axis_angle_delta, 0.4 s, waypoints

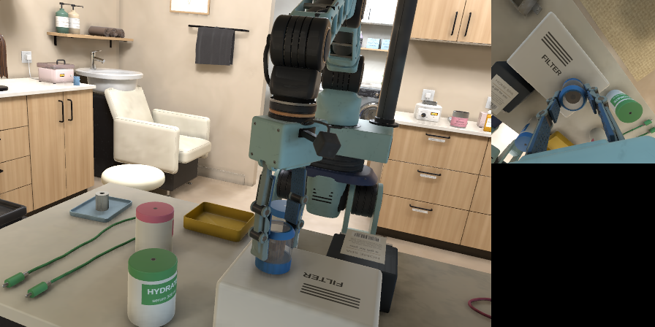R 697 22 1002, -1 0 -100, 90 -44 0, 53. Base. Camera 1230 146 1275, -91 -31 -28, -35 93 9

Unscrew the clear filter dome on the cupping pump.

position: 0.0 0.0 0.0; rotation: 0.00 0.00 1.00 1.3; gripper: 4.3
base: 0.0 0.0 0.0
